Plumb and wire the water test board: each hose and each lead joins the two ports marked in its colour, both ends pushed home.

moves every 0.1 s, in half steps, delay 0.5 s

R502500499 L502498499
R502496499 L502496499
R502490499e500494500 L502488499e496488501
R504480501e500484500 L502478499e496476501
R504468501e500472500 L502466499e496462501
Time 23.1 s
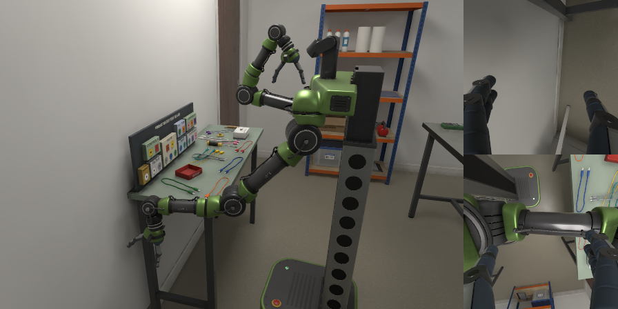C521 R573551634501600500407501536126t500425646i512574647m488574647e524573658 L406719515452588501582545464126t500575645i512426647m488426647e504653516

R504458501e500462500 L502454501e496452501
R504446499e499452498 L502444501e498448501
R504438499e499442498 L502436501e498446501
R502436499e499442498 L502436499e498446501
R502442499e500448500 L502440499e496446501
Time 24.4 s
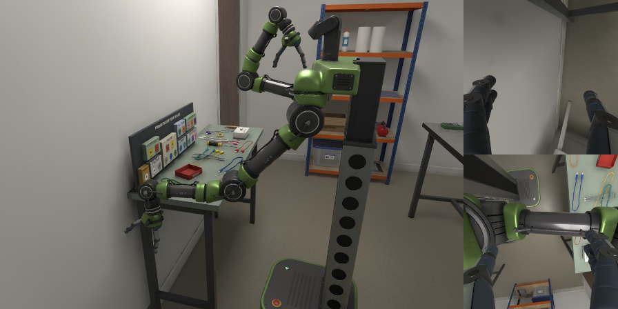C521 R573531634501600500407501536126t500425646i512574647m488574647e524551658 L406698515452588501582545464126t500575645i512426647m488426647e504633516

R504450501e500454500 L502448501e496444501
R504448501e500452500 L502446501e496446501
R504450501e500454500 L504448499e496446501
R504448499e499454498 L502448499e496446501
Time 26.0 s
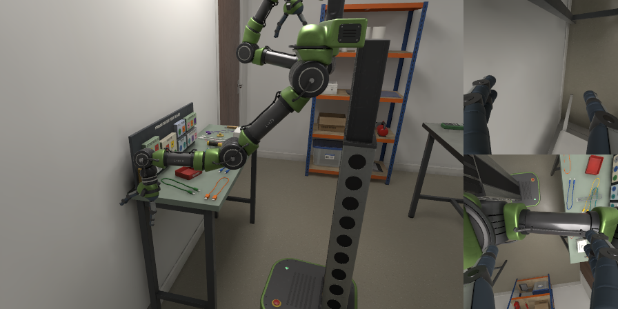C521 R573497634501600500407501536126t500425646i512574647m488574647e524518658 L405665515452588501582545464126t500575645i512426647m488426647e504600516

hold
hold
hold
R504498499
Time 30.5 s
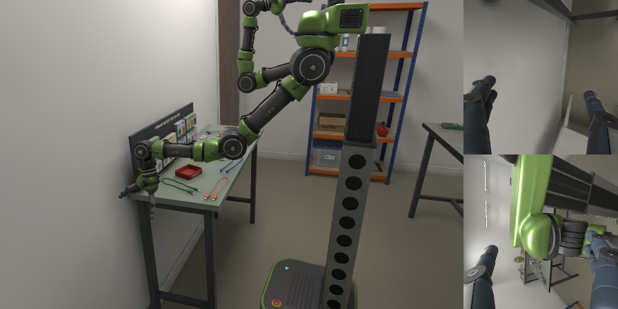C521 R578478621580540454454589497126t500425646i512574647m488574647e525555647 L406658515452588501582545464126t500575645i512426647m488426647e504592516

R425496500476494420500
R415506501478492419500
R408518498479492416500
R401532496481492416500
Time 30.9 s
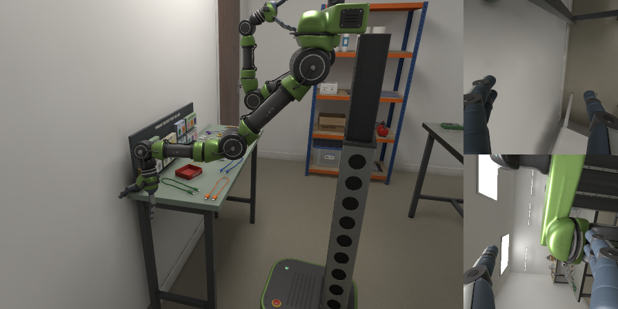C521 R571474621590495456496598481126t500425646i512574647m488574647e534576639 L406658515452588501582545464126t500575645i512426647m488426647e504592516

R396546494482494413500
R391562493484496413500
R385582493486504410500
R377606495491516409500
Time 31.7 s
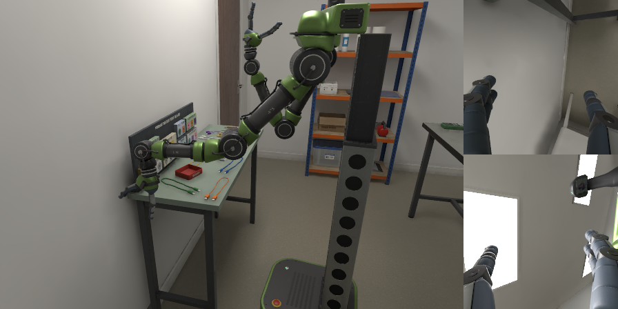C521 R537480620542413473579549464126t500425646i512574647m488574647e571608621 L406658515452588501582545464126t500575645i512426647m488426647e504592516

R401734517523546389500
R412728507530542393500
R427708501535538402500
R442684503538534409500
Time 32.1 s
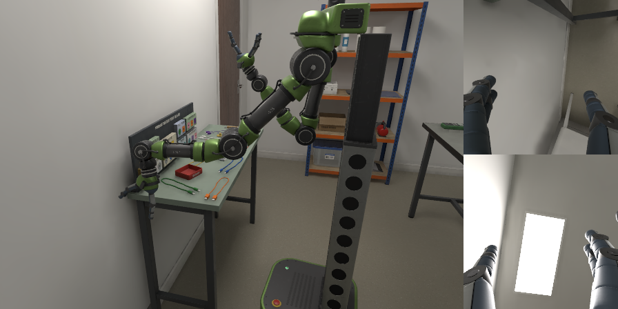C521 R510508621475407473583494445126t500425646i512574647m488574647e602616615 L406658515452588501582545464126t500575645i512426647m488426647e504592516

R460664506535530416500
R481648512533528423500
R499636517533528428500
R515624523530528433500
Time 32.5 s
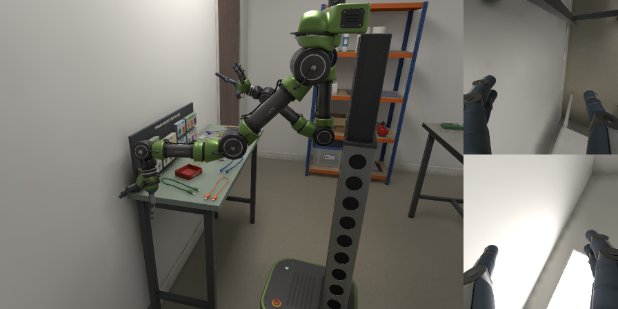C521 R493548623420446474551461423126t500425646i512574647m488574647e620615613 L406657515452588501582545464126t500575645i512426647m488426647e504591516

R528610525527526436500
R537598526524526441500
R543586527521524446500
R549574525519524451500
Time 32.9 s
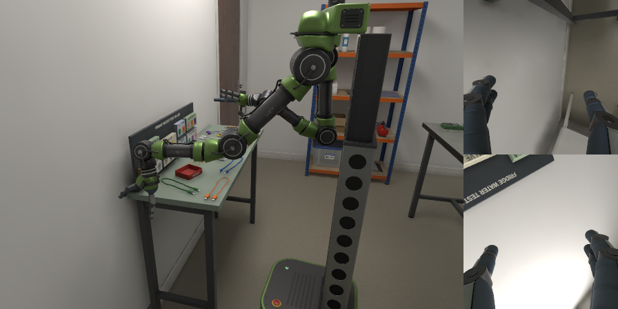C521 R487576625401494484517463409126t500425646i512574647m488574647e621615614 L406658515452588501582545464126t500575645i512426647m488426647e504591516

R553562524515522454500
R552552520513522459500
R551544518512520465500
R548536513510518470500
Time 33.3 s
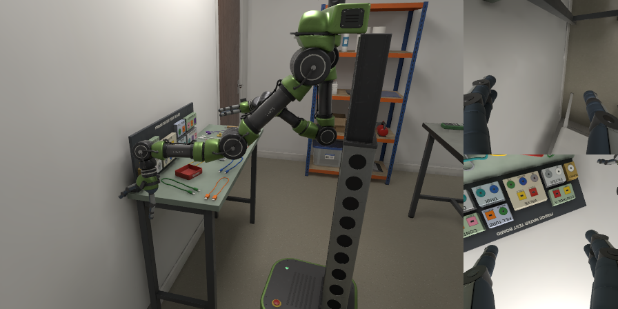C521 R492595630405531501491477403126t500425646i512574647m488574647e620615615 L406658515452588501582545464126t500575645i512426647m488426647e504591516

R543528512507514473500
R538522509506512477500
R531516507505510482500
R525512505504508486500
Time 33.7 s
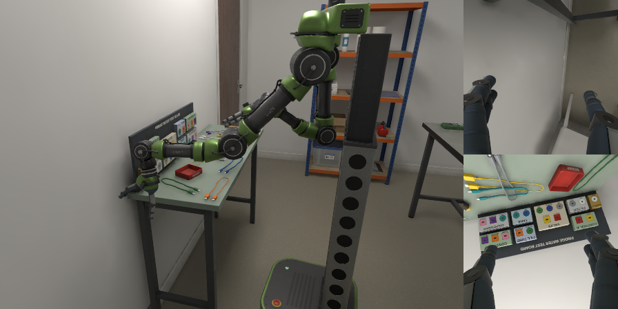C521 R500605633415551515476488404126t500425646i512574647m488574647e619615616 L406658515452588501582545464126t500575645i512426647m488426647e504591516

R518508503502506491500
hold
hold
hold
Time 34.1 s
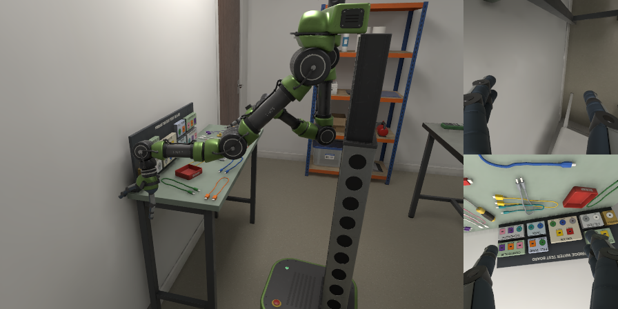C521 R508611636427563525466498406126t500425646i512574647m488574647e619615616 L406658515452588501582545464126t500575645i512426647m488426647e504591516

hold
hold
hold
R504498501
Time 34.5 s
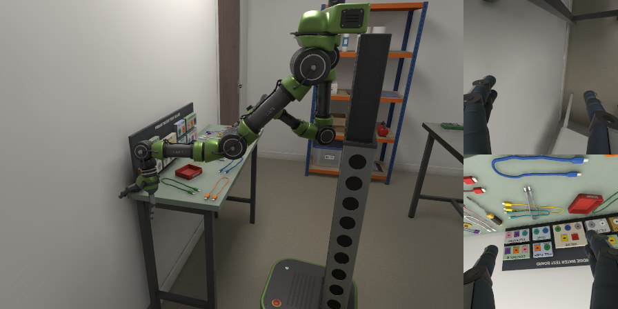C521 R510612636430566527464500407126t500425646i512574647m488574647e618615616 L406658515452588501582545464126t500575645i512426647m488426647e504591516

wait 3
Rt500504500i500496500m500496500 L515494521497510511500t500496500i500504500m500504500
Rt500512500i500488500m500488500 L528490544494522521500t500488500i500512500m500512500
Rt500512500i500489500m500489500 L550480569488534531500t500488500i500512500m500512500
R504498501t500511499i500490499m500490499 L566466582485540534500t500489500i500511500m500511500
Rt500511499i500490499m500490499 L588452591481546535500t500489500i500511500m500511500
Rt500511500i500489500m500489500 L600440591479550535500t500489500i500511500m500511500
Rt500512500i500488500m500488500 L610432588476552532500t500489500i500511500m500511500
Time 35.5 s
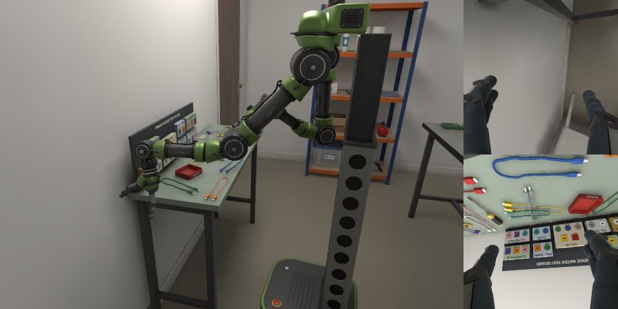C521 R510612636430566527464500407126t500428646i512571647m488571647e618615616 L406657517450586502579547461126t500572646i512429647m488429647e505593516

Rt500513496i500487497m500487497 L616426582473552529500t500489499i500511498m500511498
Rt500512492i500488493m500488493 L621422576472550525500t500489494i500511493m500511493
Rt500514485i500486485m500486485 L623420570470550524500t500488489i500512488m500512488
Rt500512488i500488487m500488487 L626420565466550520500t500488485i500512486m500512486
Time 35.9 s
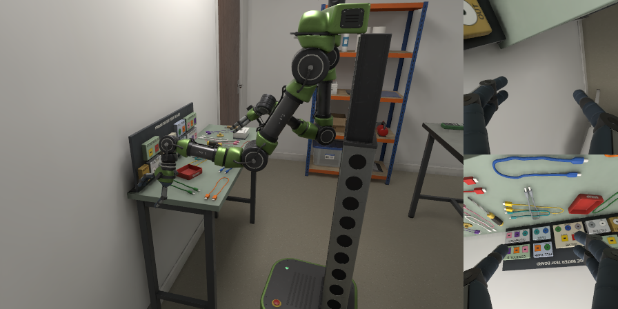C521 R510612636430566527464500407091t500445645i512554646m488554646e618615616 L420650533434574510553556436091t500555646i512446647m488446647e531609520

Rt500511492i500490492m500490492 L629420560464552519500t500489489i500511490m500511490
Rt500510497i500490497m500490497 L631420553460552518500t500490494i500510495m500510495
Rt500501499i500497499m500497499 L631420546455552516500t500490498i500509499m500509499
Rt500505497i500492498m500492498 L627424539452550514500t500495500i500505500m500505500
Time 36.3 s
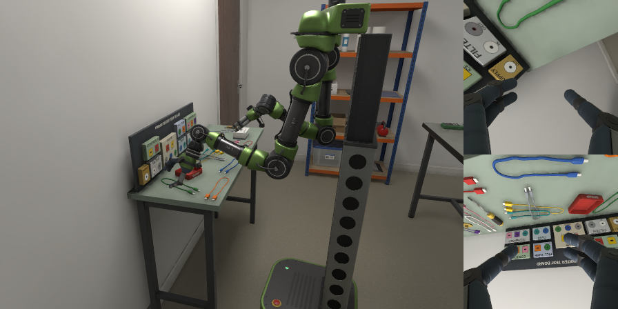C521 R510612636430566527464500407057t500462637i512536639m488536639e618615616 L440637547427566520522550416061t500540640i512462640m488462640e553615518

Rt500504500i500497500m500497500 L617430529454546514500t500498500i500501500m500501500
Rt500508497i500495498m500495498 L596442519462536511500t500495498i500504499m500504499
Rt500516492i500489495m500489495 L572456510469526509500t500498500i500502500m500502500
Rt500501500i500498500m500498500 L543474504481516506500t500495498i500504499m500504499
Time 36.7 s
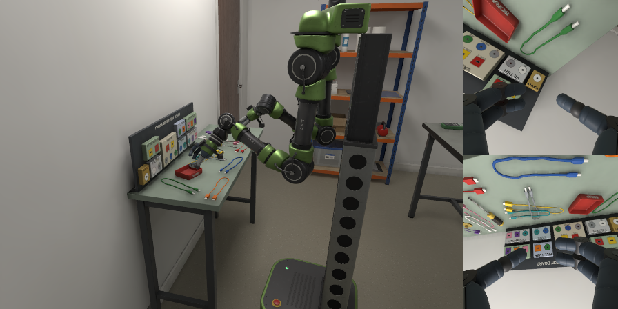C521 R510612636430566527464500407034t500474630i512525631m488525631e618615616 L459625556427563526494532406037t500528630i512474631m488474631e565616513

Rt500495504i500503503m500503503 Lt500500501i500500501m500500501
Lt500501501
hold
Ri500501500m500501500
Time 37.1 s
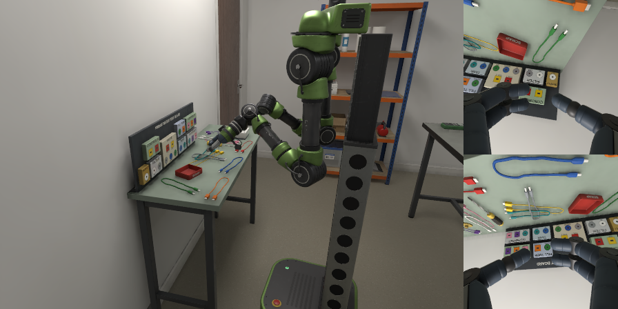C521 R510612636430566527464500407018t500483626i512518628m488518628e618615616 L479613561429565528467504406026t500522629i512479630m488479630e574616504

hold
hold
hold
L504498501
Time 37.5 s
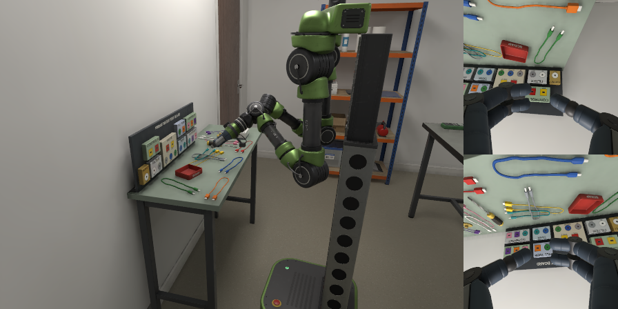C521 R510612636430566527464500407025t500478629i512521631m488521631e618615616 L482611561430566527464500407026t500522629i512479631m488479631e574615503

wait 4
B506494503
B516485508
B527475513
B535468517
B541463519
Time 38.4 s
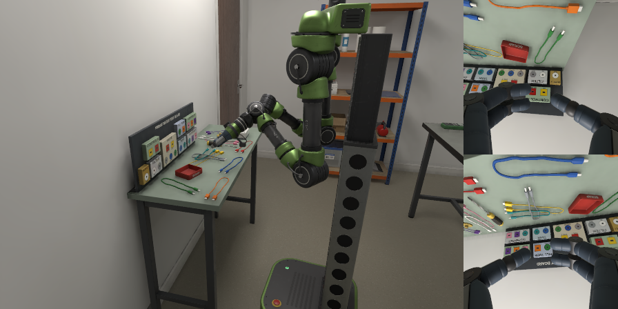C521 R510612636430566527464500407026t500478629i512521631m488521631e618615616 L482611561430566527464500407026t500522630i512479631m488479631e574615503

B542462520
B540464519
L504498493 B534469517
B526476513
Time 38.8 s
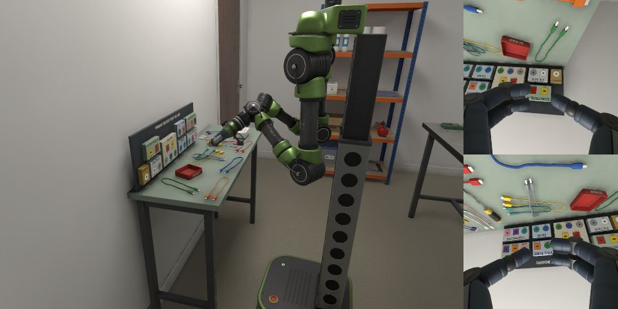C521 R504611642429565526466500406026t500478629i512521631m488521631e613615624 L478611567429565526466500406026t500522630i512479631m488479631e572615510

B516486508
hold
hold
hold
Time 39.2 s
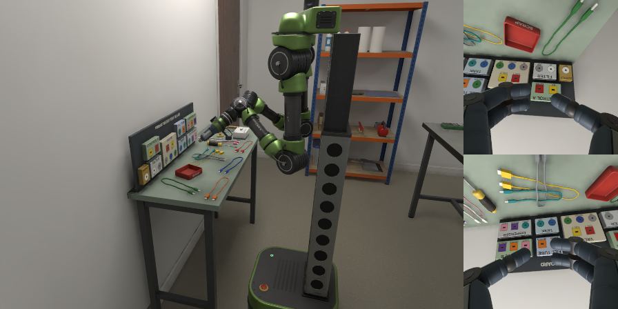C521 R486612660428566521472499404026t500478629i512521631m488521631e598616646 L465611583428566521472500404026t500522630i512479631m488479631e564615529

hold
hold
hold
hold
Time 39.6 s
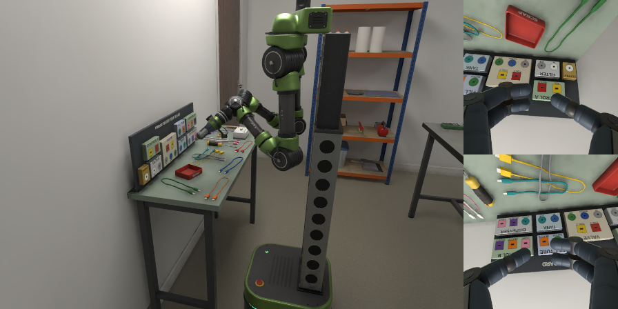C521 R481612663427566519474500403026t500478629i512521631m488521631e591615655 L461611586427566520474500403026t500522630i512479631m488479631e560615537

hold
hold
R503508495499514498500 L510500476499492498500
R499518496498528494500 L515504452498484492500
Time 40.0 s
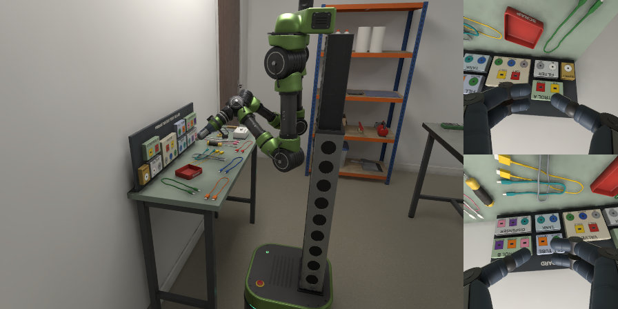C521 R482612663427566520474500403026t500478629i512521631m488521631e591615655 L461611586427566520474500404026t500522630i512479631m488479631e560615537

R496532495499540498500 L523506418498468486500
R498540492500546506500 L527508389498454480500
R500548492499542519500 L521510362497442484500
R502548491495536533500 L510512345495438489500
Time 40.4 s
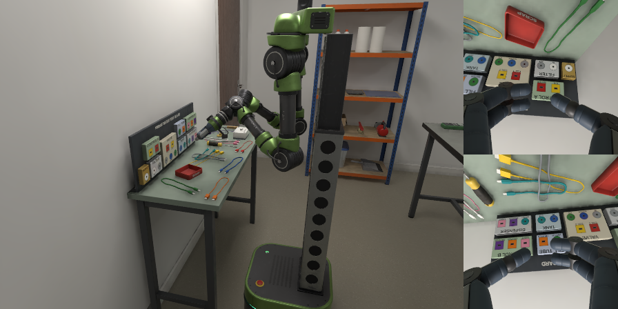C521 R482612663427566520474500404026t500478629i512521631m488521631e591615655 L462611586427566520474500403026t500522630i512479631m488479631e560615537

R503544495481532541500 L499514335492438494500
R503540497466532546500 L493514331491438497500
R502532499451534544500 L501514330491438498500
R502526499442536543500 L513514329492438500500
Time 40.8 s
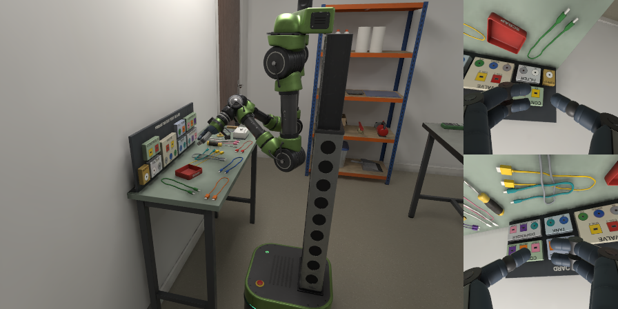C521 R481617663433565536452499412026t500478629i512521631m488521631e584616654 L465612571430572505493500400026t500522630i512479631m488479631e562615537

R502520499436538538500 L532512330496438499500
R502516499434540537500 L546512332498438499500
R502512499433542533500 L562512337502440501500
R502510499431544529500 L575512346507440502500
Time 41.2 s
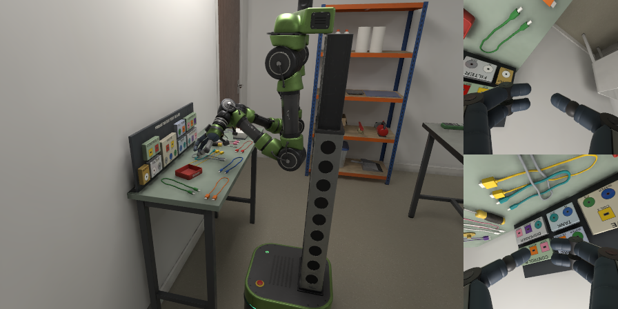C521 R481626662426553542437470428026t500478629i512521631m488521631e588616655 L465615539438574475533496406026t500522630i512479631m488479631e564615541

R502508499432544525500 L588512367509444502500
R502508499431546521500 L593510391511450501500
R500508500432548516500 L580508420512458498500
R500508500431550514500 L562506444514466498500
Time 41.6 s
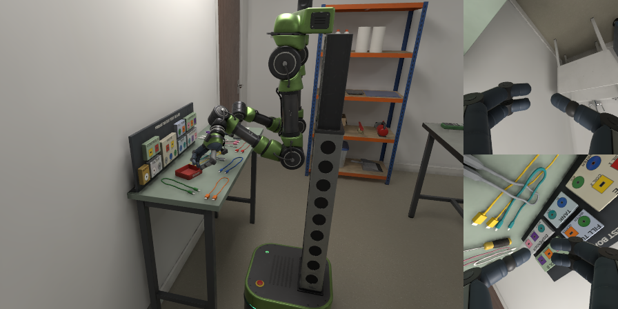C521 R481629662424552540434438457026t500478629i512521631m488521631e590616655 L470617513449574456561495421026t500522630i512479631m488479631e565615544

R500508500432550510500 L536502468510476497500
R500508500433552506500
R500508500433552499500
R498508501434552495500
